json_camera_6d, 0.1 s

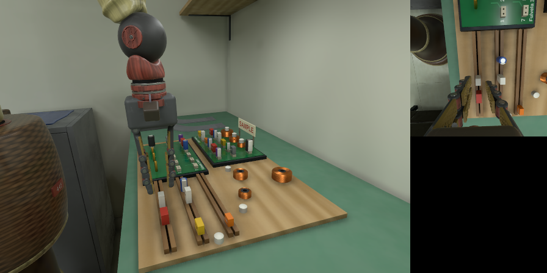R -98 91 477, 4 95 32, 96 -13 26, 30. Camera 325, -4 -95 -31
{"arm": {"position": [-0.098, 0.091, 0.477], "rotation": [-0.286, -0.298, 0.911, 0.957, -0.128, 0.258], "gripper": 0.030}}

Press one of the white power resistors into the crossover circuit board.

{"arm": {"position": [-0.097, 0.095, 0.477], "rotation": [-0.285, -0.288, 0.914, 0.958, -0.125, 0.259], "gripper": 0.030}}
